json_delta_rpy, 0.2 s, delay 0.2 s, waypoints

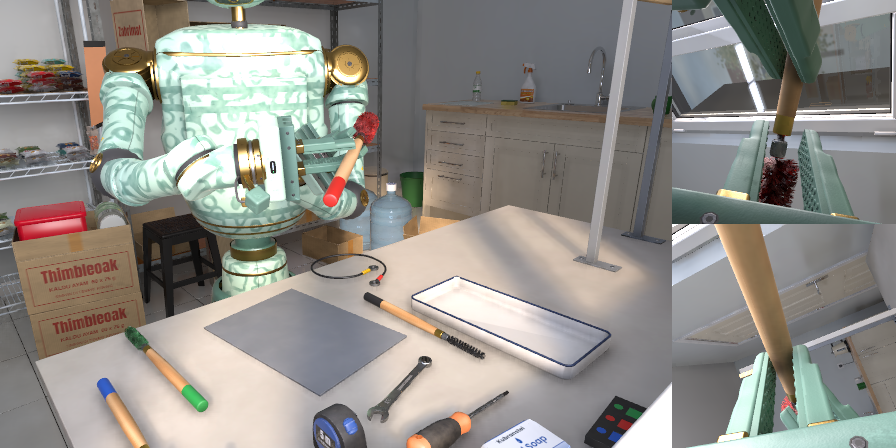R 605 104 340, 9 99 6, -20 7 -98, 15. L 552 129 345, 77 51 37, 5 53 -85, 24. Base. Camera 1294 -78 462, -93 22 -31, 24 97 -2

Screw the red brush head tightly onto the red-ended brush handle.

{"right": {"position": {"x": 0.6, "y": 0.1, "z": 0.4}, "rotation": {"roll": -0.2, "pitch": 0.2, "yaw": -0.1}, "grip": 0.00}, "left": {"position": {"x": -0.7, "y": -0.1, "z": 0.6}}, "base": {"forward": 0.3, "left": -0.3, "turn_left": 0.0}}
